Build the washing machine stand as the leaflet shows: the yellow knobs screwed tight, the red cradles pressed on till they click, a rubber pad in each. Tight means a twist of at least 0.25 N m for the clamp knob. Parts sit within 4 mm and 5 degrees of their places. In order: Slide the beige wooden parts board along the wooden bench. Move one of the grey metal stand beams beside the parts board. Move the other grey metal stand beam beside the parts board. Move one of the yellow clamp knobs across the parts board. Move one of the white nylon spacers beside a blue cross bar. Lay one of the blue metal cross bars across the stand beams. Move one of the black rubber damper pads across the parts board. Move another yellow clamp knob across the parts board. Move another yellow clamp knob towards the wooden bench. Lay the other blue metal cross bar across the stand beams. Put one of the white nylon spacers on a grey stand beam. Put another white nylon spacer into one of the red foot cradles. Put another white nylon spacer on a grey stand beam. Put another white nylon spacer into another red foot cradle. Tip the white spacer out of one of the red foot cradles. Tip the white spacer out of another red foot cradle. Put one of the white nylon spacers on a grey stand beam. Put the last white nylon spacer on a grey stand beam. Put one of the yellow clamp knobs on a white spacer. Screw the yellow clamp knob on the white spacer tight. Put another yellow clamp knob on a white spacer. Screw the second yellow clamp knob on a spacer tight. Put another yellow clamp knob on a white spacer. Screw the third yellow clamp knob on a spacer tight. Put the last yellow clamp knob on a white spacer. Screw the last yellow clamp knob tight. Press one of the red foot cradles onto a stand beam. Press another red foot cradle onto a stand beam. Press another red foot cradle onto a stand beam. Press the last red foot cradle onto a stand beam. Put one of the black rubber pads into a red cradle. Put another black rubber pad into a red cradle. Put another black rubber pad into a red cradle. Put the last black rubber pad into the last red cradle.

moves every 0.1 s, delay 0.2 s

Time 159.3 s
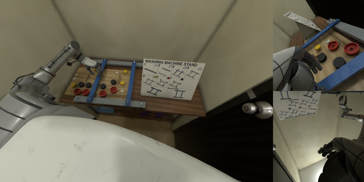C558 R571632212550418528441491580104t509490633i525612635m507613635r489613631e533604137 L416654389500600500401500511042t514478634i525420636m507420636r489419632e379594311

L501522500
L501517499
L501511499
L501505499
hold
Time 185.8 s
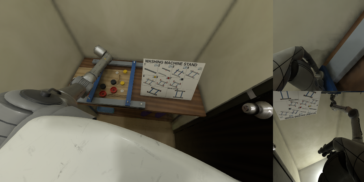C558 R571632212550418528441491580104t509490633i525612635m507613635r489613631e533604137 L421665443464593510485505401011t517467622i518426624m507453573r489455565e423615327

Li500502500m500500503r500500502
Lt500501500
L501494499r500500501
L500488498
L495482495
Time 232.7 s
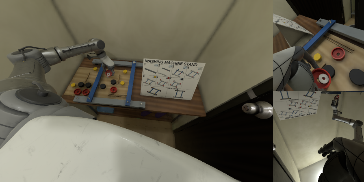C558 R571632212550418528441491580104t509490633i525612635m507613635r489613631e533603137 L445653392479597508409477535033t513483634i517416635m507451568r489454560e387573332

L517520545532502497500t507460488i504541486
L514517537527501497500t507460488i506540487
L510512526520501498500t507461489i507539488
L506507515513501499500t506463490i506538489
Lt506464490i504537489
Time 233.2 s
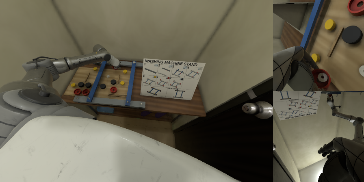C558 R571632212550418528441491580104t509490633i525612635m507613635r489613631e533603137 L453661417485582555408468523033t513483634i515416635m507451568r489454560e391585330

L500502500t506464490
Lt506465491i506536490
L500500499501500500500t505466491i504535490
L501499499t505465491
Lt506464491i503537489
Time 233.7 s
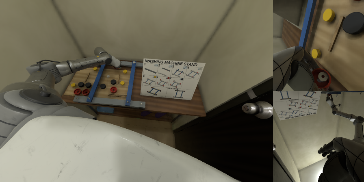C558 R571632212550418528441491580104t509490633i525612635m507613635r489613631e533603137 L454663420486578561408466521033t513483634i518416636m507451568r489454560e392588329

L500500497504500500500
L500502495511500499500
L499504493516500498500t506465491i505535490
L500503492518500497500t505466491
L500501492519500497500
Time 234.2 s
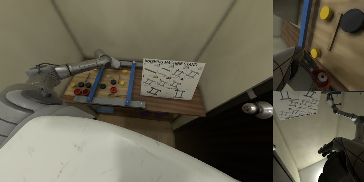C558 R571632212550418528441491580104t509490633i525612635m507613635r489613631e533603137 L454663420486572568408465518033t513483634i515416635m507451568r489454560e390590326

L500500493519500497500
L500501493519500497500t505465491
L499503494519500498500t505464491i504536490
L499504494519500498500t505464490i504536489
L499503494520500498500t505465490
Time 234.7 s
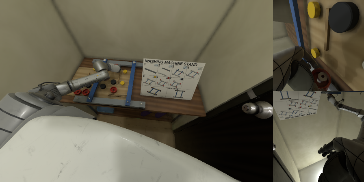C558 R571632212550418528441491580104t509490633i525612635m507613635r489613631e533603137 L454664418490548587406467507033t513483634i517416635m507451568r489454560e388606310

L499503495516500498500t505465491
L499502496t505465491
Lt505465491
Lt505465491
Lt505465491i504536490
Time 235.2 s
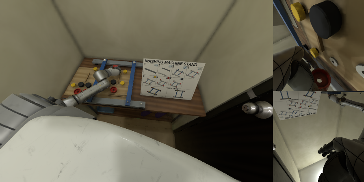C558 R571632213550418528441491580104t509490633i525612635m507613635r489613631e533604137 L453664416491527596405469500033t513483634i516416635m507451568r489454560e395622295

Lt505465491
Lt505465491
L501498501497500501500t505466491i505535490
L502496503492500502500t505467492
L503494505484500502500t504467492i505534491
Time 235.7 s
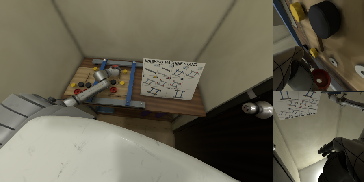C558 R571632213550418528441491580104t509490633i525612635m507613635r489613631e533604137 L453664416491527596405469500033t513483634i515416635m507451568r489454560e395623294

L502493507476500503500t504467492
L501492507470500504500t504467492e482427565
L499491505467500505500t504468492i506533491e493423565
L497489497465500505500t504468492e502429556
L493486486465499505500t504468492
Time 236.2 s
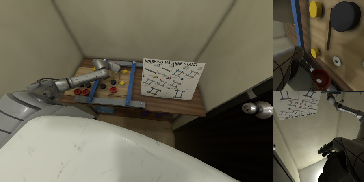C558 R571632212549418528441491580104t509490633i525612635m507613635r489613631e533604137 L454664418488558580407466511033t513483634i514416635m507451568r489454560e388602314

L490481472465499504500t504465491i504537489
L487477458464499503500t504462489i503539487
L484476449464498503500t505461489i503540487
L483477447464498503500t504461489
L483483446465498503500t504463489i506538488
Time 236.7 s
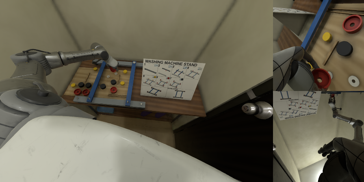C558 R571632212550418528441491580104t509490633i525612635m507613635r489613631e533604137 L449657404482592534409471529033t513483634i514416635m507451568r489454560e387576331

L483490446465498504500t504464490i505537489
L482499445464498504500t504465491i506536490
L482505445464498504500t504466491i506535490
L482511446465498504500t504466491e509515504
L483515448465498504500t504463490i502538488e511521502
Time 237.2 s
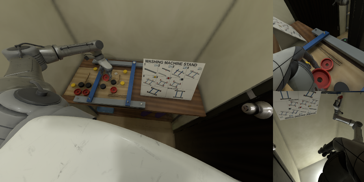C558 R571632212550418528441491580104t509490633i525612635m507613635r489613631e533604137 L439652375476594476409486539033t513483634i519416636m507451568r489454560e386570332

L486523458472498503500t504463490e514527502
L492536473484499502500t504463490e516531501
L497539487494500501500t504463490i503537488e517529502
L500531495t505464490e514522501
L500520498t504464490e510514501
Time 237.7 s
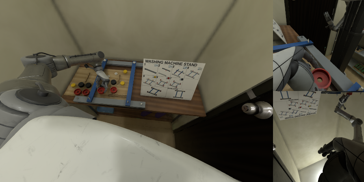C558 R571632212550418528441491580104t509490633i525612635m507613635r489613631e533604137 L432664353473574438408500540033t513483634i518416636m507451568r489454560e391580333

L501513498t504464490i503537489e507509501
L501508499t505464490
Lt505464490i505536489
Lt504465491i506535490
Lt504466492i505534491
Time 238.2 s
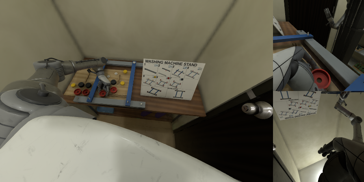C558 R571632212550418528441491580104t509490633i525612635m507613635r489613631e533604137 L431674353473573438408500540033t513483634i515417635m507451568r489454560e396588333

Lt504466491
Lt502482497i502518497
Lt500499500i502500500
Lt500501500
Li501500500
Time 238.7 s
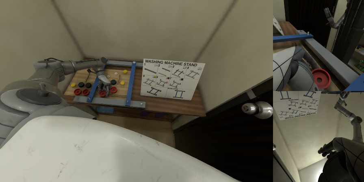C558 R571632212550418528441491580104t509490633i525612635m507613635r489613631e533604137 L431673353472573438408499540034t513484634i516416635m507451568r489454560e396588333

Lt500500499i499500500
Lt500501500i500499500
Lt499504500i500496500m500500501r500500501
Lt499506500i500493500m500501506r500502505
Lt500503500i500495500m500502508r500501506
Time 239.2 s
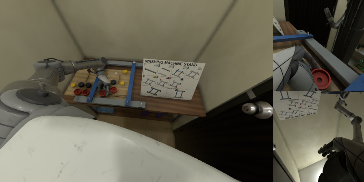C558 R571632212550418528441491580104t509490633i525612635m507613635r489613631e533604137 L431674353472573438408499540038t513487634i517413636m507451568r489454560e396588333

Li500499500m500502508r500501506
L500497499t500499500m500500506r500501506
L500493499t500499500m500499504
L501488499r500501503
L501482499t500499500m500500502
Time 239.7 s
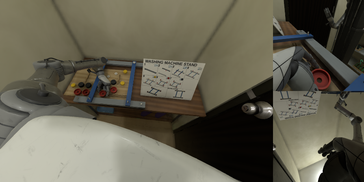C558 R571632212550418528441491580104t509490633i525612635m507613635r489613631e533604137 L431673353472573438408499540043t512490634i517409636m507453578r489456569e396588333

L500474501r500500501
L499464504
L500459503
L501458499
L501464495e487476498
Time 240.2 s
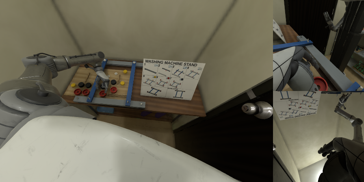C558 R571632212549418528441491580104t509490633i525612635m507613635r489613631e533604137 L431660354472574439408499540042t512489634i517409636m507453580r489456571e392581333

L501473495
L501484496
L501493498
hold
L501499499
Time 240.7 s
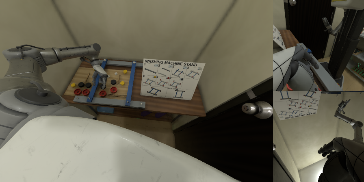C558 R571632213550418528441491580104t509490633i525612635m507613635r489613631e533604137 L431647353472574439408499540042t512489634i517409636m507453580r489456571e386571332

hold
L502496498502502499500
L503491497506505498500
L506485499511509496500
L510480502515513495500
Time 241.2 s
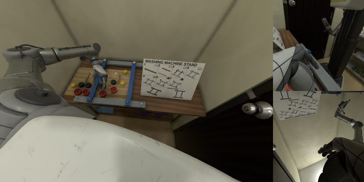C558 R571632212550418528441491580104t509490633i525612635m507613635r489613631e533604137 L432646352472575440409499542042t512489634i517409636m507453580r489456571e385570331

L514479507519515494500
L517480512523515494500
L520481518527513495500
L523482524529511495500
L527482530530507494500
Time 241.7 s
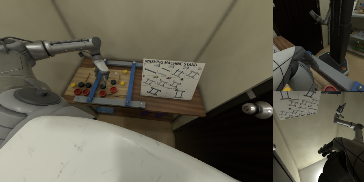C558 R571632212550418528441491580104t509490633i525612635m507613635r489613631e533604137 L438637358469592475421490561042t512489634i517409636m507453580r489456571e381562330

L531482534530504493500
L533480538530500492500e498492499
L534478541530497491500
L534476541528494489500
L533474539526492488500
